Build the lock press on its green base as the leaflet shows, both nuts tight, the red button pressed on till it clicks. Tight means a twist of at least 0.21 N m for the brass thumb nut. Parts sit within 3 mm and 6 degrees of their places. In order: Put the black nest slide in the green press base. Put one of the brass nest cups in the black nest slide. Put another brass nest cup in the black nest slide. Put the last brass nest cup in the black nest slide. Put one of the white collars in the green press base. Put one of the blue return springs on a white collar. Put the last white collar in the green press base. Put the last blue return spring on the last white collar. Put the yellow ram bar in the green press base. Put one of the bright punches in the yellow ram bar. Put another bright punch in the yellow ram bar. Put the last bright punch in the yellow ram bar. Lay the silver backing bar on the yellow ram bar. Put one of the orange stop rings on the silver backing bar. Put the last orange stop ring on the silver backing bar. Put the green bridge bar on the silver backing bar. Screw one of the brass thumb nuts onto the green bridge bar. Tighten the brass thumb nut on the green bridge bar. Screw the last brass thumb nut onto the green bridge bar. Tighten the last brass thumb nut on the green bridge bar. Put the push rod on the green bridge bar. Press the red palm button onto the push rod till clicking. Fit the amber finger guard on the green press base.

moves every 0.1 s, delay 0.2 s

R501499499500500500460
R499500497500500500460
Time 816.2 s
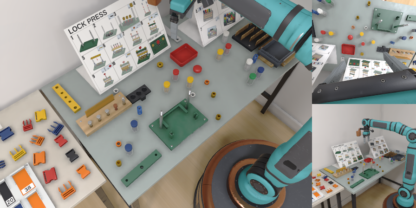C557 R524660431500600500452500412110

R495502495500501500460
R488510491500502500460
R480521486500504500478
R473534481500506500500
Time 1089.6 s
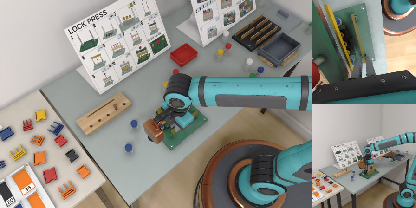C557 R519717363500600500565500424012

R521434477
R523439475
R520451477
R516465482
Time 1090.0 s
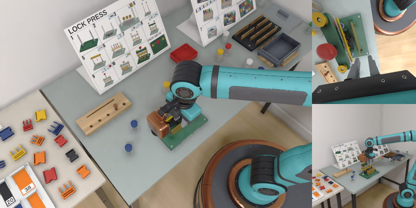C557 R523697359500600500565500424035

R510480489
hold
R502496498
hold
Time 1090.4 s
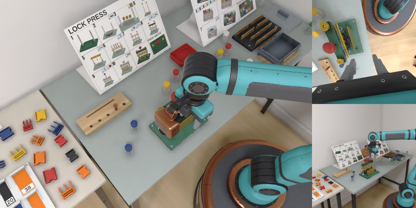C557 R528684352500600500565500424050

hold
hold
hold
hold
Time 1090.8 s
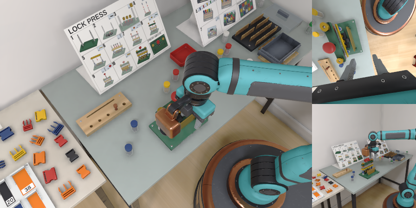C557 R529683352500600500565500424050

hold
hold
hold
hold
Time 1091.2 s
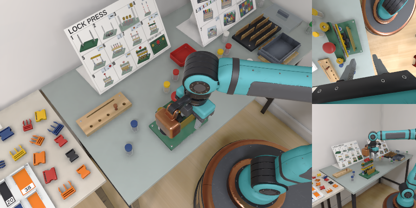C557 R529683352500600500565500424050

hold
hold
hold
hold
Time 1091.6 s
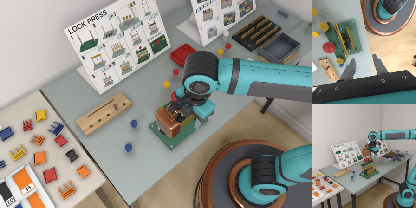C557 R529683352500600500565500424050

done
